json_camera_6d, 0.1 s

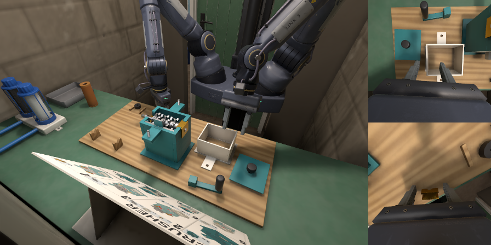R -101 -48 827, 2 77 64, -55 -52 65, 70. L 167 18 585, -12 92 38, -84 -30 45, 51. Camera 513, -2 -77 -63
{"right": {"position": [-0.101, -0.048, 0.827], "rotation": [-0.838, 0.363, -0.408, -0.545, -0.524, 0.654], "gripper": 0.070}, "left": {"position": [0.167, 0.018, 0.585], "rotation": [-0.526, 0.264, -0.809, -0.842, -0.298, 0.450], "gripper": 0.051}}

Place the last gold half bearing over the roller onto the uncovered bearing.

{"right": {"position": [-0.101, -0.047, 0.828], "rotation": [-0.838, 0.361, -0.409, -0.545, -0.523, 0.655], "gripper": 0.070}, "left": {"position": [0.176, 0.031, 0.595], "rotation": [-0.443, 0.268, -0.855, -0.887, -0.270, 0.375], "gripper": 0.051}}
